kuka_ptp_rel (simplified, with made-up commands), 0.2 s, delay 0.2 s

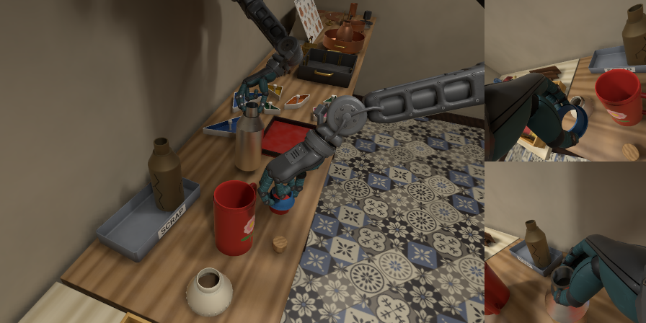R joints -37 35 -65 116 106 77 -24, 122 -99 258, 49 38 -79, 61 -79 -1, 34, tips 14 21 124, 24 69 125, 6 72 125, -10 40 58. L joints 5 67 -51 120 19 -37 41, 377 242 285, 0 0 -100, -90 44 0, 44, tips 15 -15 124, 24 -75 125, 6 -74 125, -10 -43 56. Torso joints 722. Base. Camera 815 550 802, -55 -55 -63, -72 70 3

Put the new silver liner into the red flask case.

R: PTP_REL {A1 -0.94, A2 0.90, A3 0.00, A4 3.56, A5 -0.04, A6 1.01, A7 -2.28}
R: GRIP(19.2)
L: GRIP(28.9)
